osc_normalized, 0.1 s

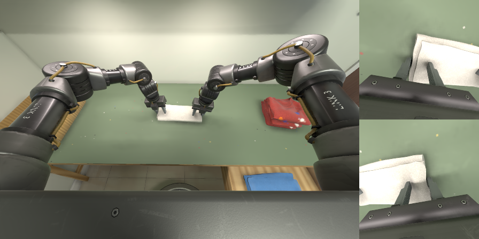R 578 -111 798, 10 16 -98, -8 -98 -17, 42. L 600 118 798, 7 -17 -98, -11 -98 17, 42. Base. Head 0 54. Camera 122 0 1381, 58 0 -81, 0 -100 0

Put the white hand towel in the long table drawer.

[0.000, 0.016, -0.002, 0.015, -0.013, 0.013, 0.34, -0.001, -0.008, -0.005, -0.024, -0.009, 0.001, 0.35, 0.000, 0.000, 0.000, 0.000, 0.000]
